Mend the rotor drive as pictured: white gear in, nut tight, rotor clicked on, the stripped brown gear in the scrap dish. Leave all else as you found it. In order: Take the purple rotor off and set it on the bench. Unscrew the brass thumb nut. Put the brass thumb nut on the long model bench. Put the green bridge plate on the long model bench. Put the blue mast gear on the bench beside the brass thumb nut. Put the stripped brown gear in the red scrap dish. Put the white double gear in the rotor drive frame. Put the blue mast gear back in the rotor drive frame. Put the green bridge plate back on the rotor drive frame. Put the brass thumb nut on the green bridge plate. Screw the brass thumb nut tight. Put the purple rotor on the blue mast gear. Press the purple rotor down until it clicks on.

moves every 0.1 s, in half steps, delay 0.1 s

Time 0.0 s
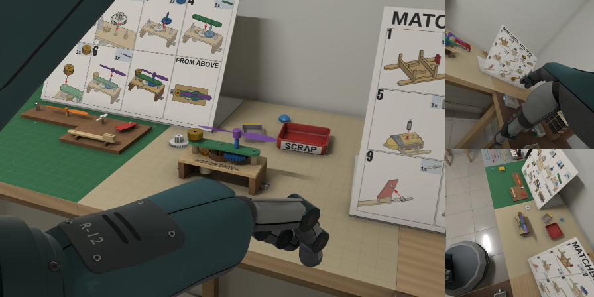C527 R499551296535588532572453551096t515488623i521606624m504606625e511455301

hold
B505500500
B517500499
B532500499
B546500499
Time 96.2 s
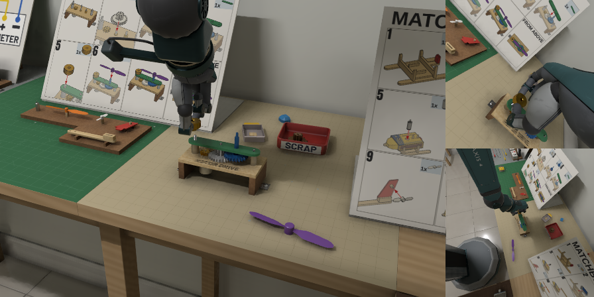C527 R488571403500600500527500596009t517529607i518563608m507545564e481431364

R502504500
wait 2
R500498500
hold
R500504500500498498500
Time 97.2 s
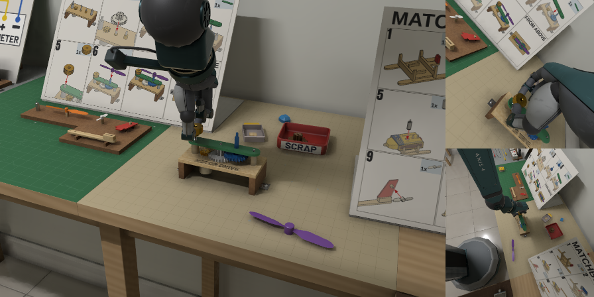C527 R489574404501600500526500597009t517529607i518563608m507545564e481433364

Rt500499500i500501500m500500501
Rt500496501i500503500m500500501
Rt499495500i500505500
Rt499494500i499506499m500499504
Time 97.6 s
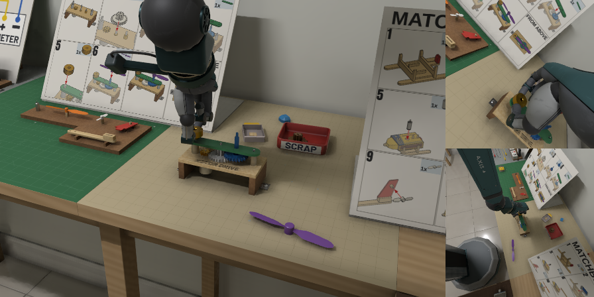C527 R489575404501600500526500597011t517528607i518565608m507545564e481435364

Rt500498499m500500506
Ri499501500m500500506
Rm500500506
Ri500499500m499499505
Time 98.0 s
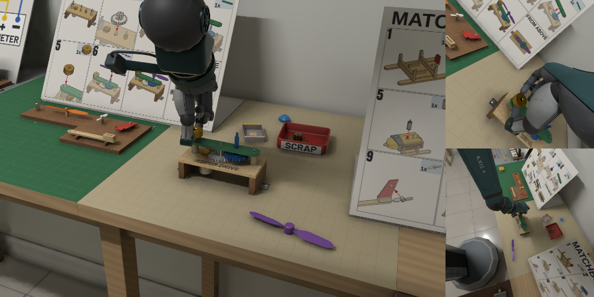C527 R489575404501600500526500597018t517524606i517570608m507544569e481435364

hold
hold
R484502505500498500500
R467506505500496502500
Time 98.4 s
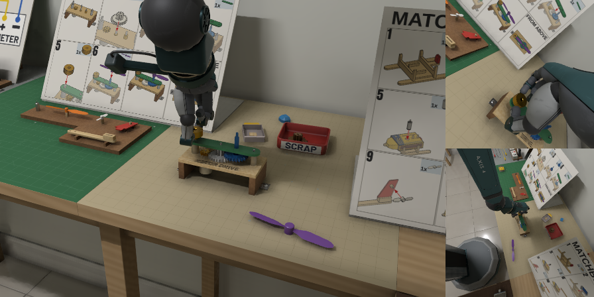C527 R489575404501600500526500597017t517524606i517569608m506543574e481435364

R470506494500496502500
R488502479500500500500
R528500472500508500500
R562500479500516500500
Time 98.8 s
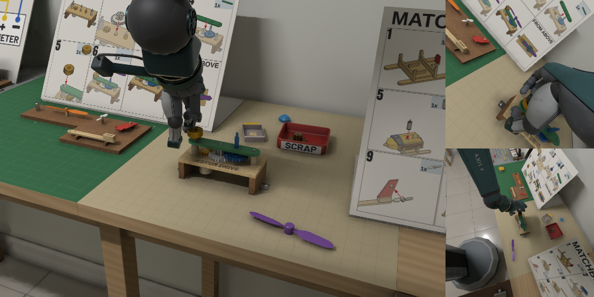C527 R484575403500600500524500597017t517524606i517569608m506543574e478435365

R558502508
R529500536i500496499
R480498545500492500500
R442500528500486500500
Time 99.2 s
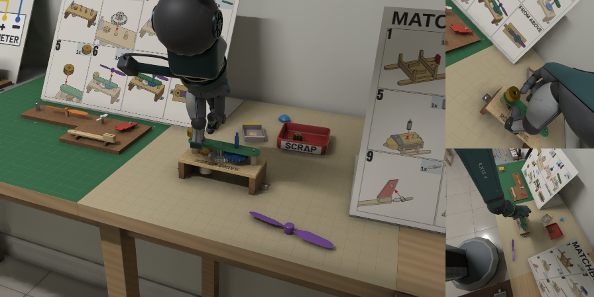C527 R493575404500600500531500595017t517524606i517570608m506543574e484436363

R442498494502488500500
R475498466502496500500t503504499
R524502454500508500500t501501500
R560500471500516500500
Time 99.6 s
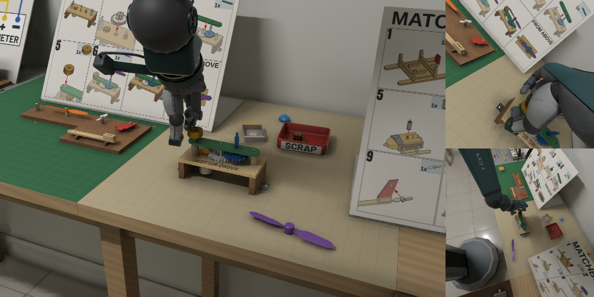C527 R484575404500600500524500597017t517524606i517570608m506543574e478435365

R558502506
R527502536
R478498544500492500500
R442498528500486500500
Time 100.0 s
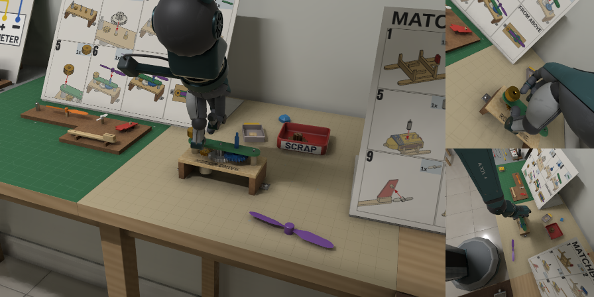C527 R493576404500600500531500595017t517524606i517570608m506543574e484436363

R444498494502488500500
R475500466500496500500t503503499
R522502456500508500500t500501500
R560498471500516500500
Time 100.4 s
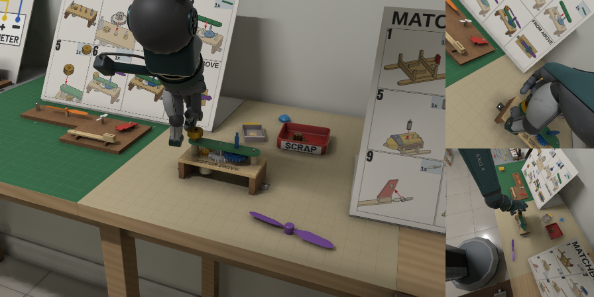C527 R484576404500600500524500597017t517524607i517570608m506543574e478435365

R558500506
R529500536
R478500546500492500500
R440500529500486500500
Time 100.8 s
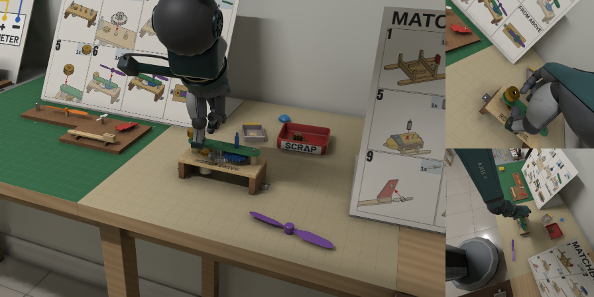C527 R493575404500600500531500595017t517524607i517570608m506543574e484436363

R442498492502488500500
R475498466t504503498
R524502456500508500500
R560500471500516502500
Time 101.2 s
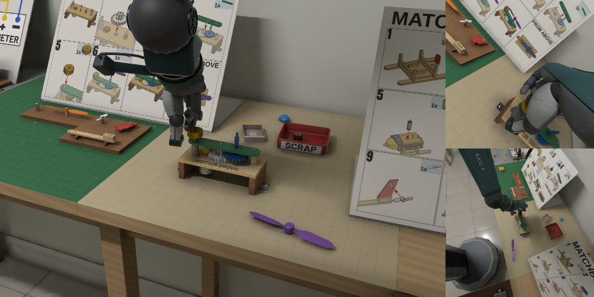C527 R484575404500600500524500597017t517524607i517570608m506543574e478435365

R558500506
R529500536
R478500546500492500500t499500501
R440500527500486500500
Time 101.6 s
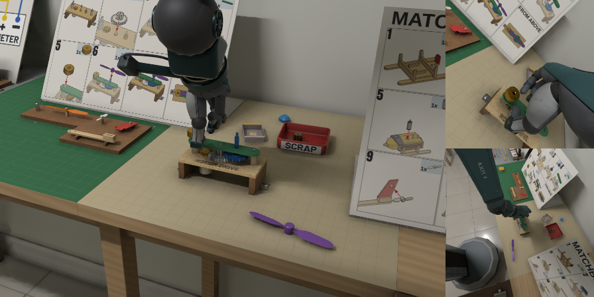C527 R493575404500600500531500595017t517525606i517570608m506543574e484436363

R444498494502488500500
R475498466t504503499
R522502454500508500500t501501499
R560500471500514500500
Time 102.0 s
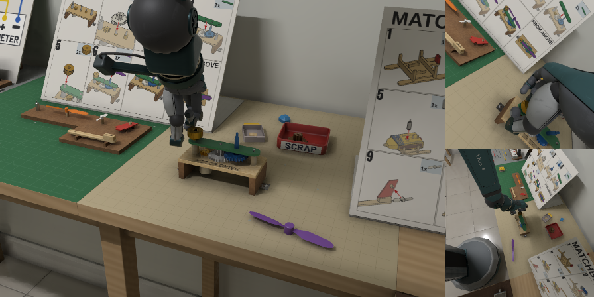C527 R484575404500600500524500597017t516524607i517570608m506543574e478435365

R558502506498512500500
R529500536498504500500
R478498546500494500500
R440500529500486500500
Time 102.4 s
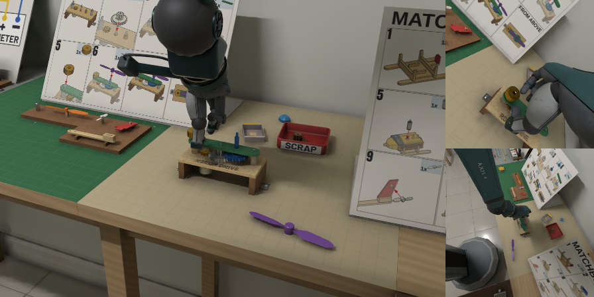C527 R493575404500600500531500595017t517525606i517570608m506543574e484436363

R442498494502488500500
R475498466t504502499
R524502454500508500500
R560500471500516500500
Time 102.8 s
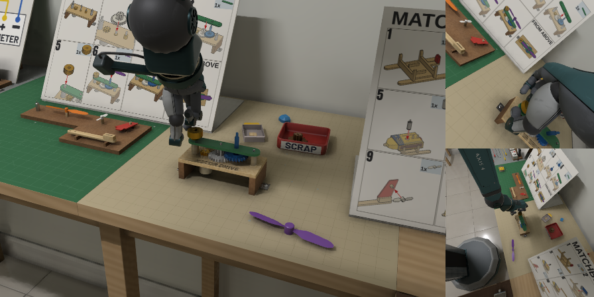C527 R484575404500600500524500597017t517524606i517570608m506543574e478435365

R558500506
R535502535
R515500537t499500500
hold
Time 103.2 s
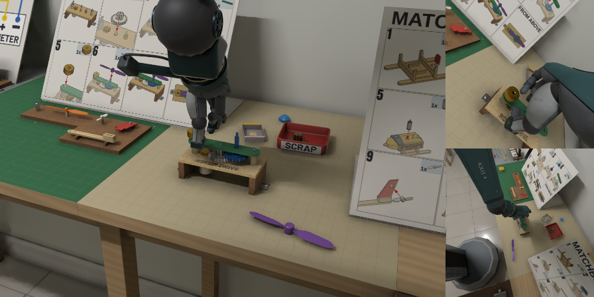C527 R494575404500600500531500595017t517524606i517570608m506543574e484436363

hold
hold
R465500509500492500500
R433500513500486500500
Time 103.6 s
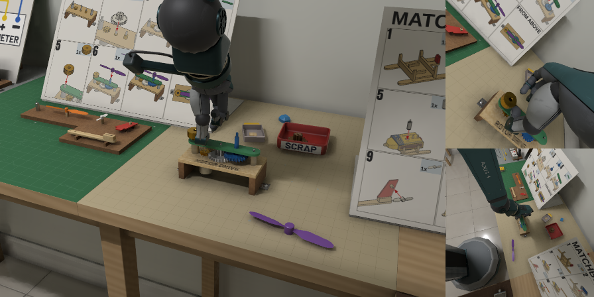C527 R494575406500600500531500595017t517524606i517570608m506543574e484436363

R437498489500488500500t504501500
R470498468t506502499
R524502456500508500500
R562500471500516502500t501500500
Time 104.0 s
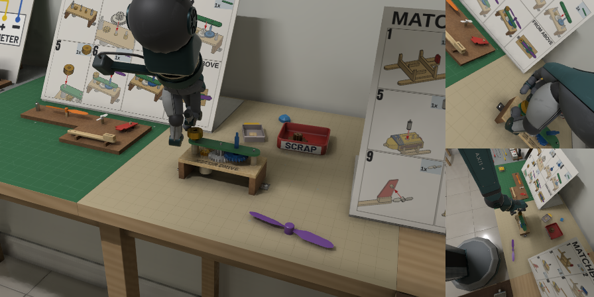C527 R484575404501600500524500597017t517524606i517570608m506543574e478435365

R558500508500514502500t499500500
R529500536500504500500t499500500
R480500547500492500500
R442500528500486500500
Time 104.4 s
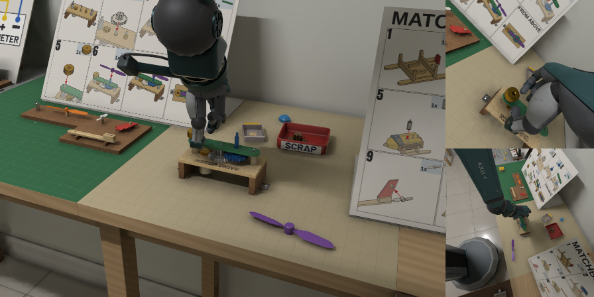C527 R493575404500600500531500595017t517524606i517570608m506543574e484436363

R442498492500488500500
R473498466500496500500t504504499
R522502456500508500500t501501500
R560500471500516500500
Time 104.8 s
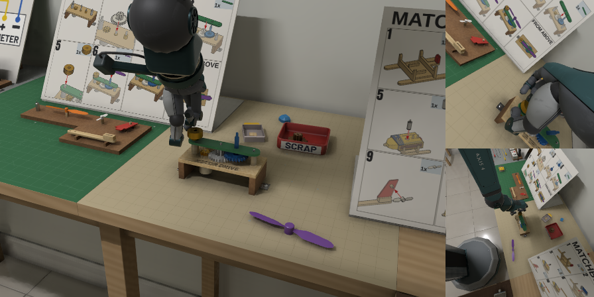C527 R484575404500600500524500597017t517524606i517570608m506543574e478435365

R558500506
R529500536
R480500547500492500500
R442500530500486500500
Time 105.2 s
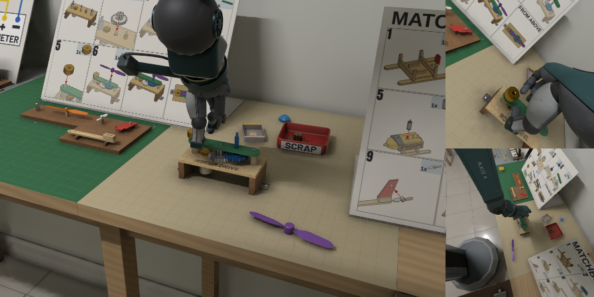C527 R493575404500600500531500595017t517524607i517570608m506543574e484435363

R442498494502488500500
R473498466t504503499
R522502454500508500500t501501499
R560500471500516500500
